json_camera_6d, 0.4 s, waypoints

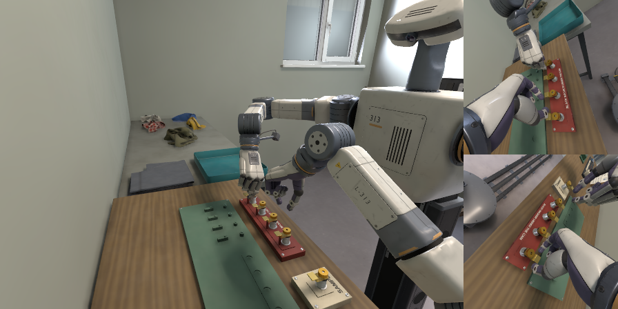R 53 121 792, -26 83 49, 30 56 -78, 16, tips 15 25 125, 15 69 125, 6 44 72, -10 42 64, -21 39 59. L 135 125 614, 0 94 35, 62 27 -73, 9, tips 16 -29 123, 16 -63 124, 6 -44 73, -10 -40 65, -21 -39 59. Base. Camera 457, 0 -94 -35
{"right": {"position": [0.053, 0.121, 0.792], "rotation": [0.919, 0.055, 0.391, 0.298, 0.556, -0.776], "gripper": 0.016, "thumb": [0.015, 0.025, 0.125], "index": [0.015, 0.069, 0.125], "middle": [0.006, 0.044, 0.072], "ring": [-0.010, 0.042, 0.064], "little": [-0.021, 0.039, 0.059]}, "left": {"position": [0.135, 0.125, 0.614], "rotation": [0.783, -0.213, 0.584, 0.622, 0.273, -0.734], "gripper": 0.009, "thumb": [0.016, -0.029, 0.123], "index": [0.016, -0.063, 0.124], "middle": [0.006, -0.044, 0.073], "ring": [-0.010, -0.040, 0.065], "little": [-0.021, -0.039, 0.059]}, "base": [0.000, 0.000, 0.000]}

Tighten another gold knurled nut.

{"right": {"position": [0.057, 0.102, 0.786], "rotation": [0.861, -0.052, 0.505, 0.463, 0.492, -0.737], "gripper": 0.016, "thumb": [0.015, 0.025, 0.124], "index": [0.015, 0.068, 0.125], "middle": [0.006, 0.044, 0.074], "ring": [-0.010, 0.040, 0.066], "little": [-0.021, 0.039, 0.059]}, "left": {"position": [0.121, 0.142, 0.664], "rotation": [0.544, -0.283, 0.789, 0.839, 0.194, -0.509], "gripper": 0.015, "thumb": [0.016, -0.025, 0.124], "index": [0.015, -0.068, 0.125], "middle": [0.006, -0.044, 0.074], "ring": [-0.010, -0.040, 0.066], "little": [-0.021, -0.039, 0.060]}, "base": [0.000, 0.000, 0.000]}
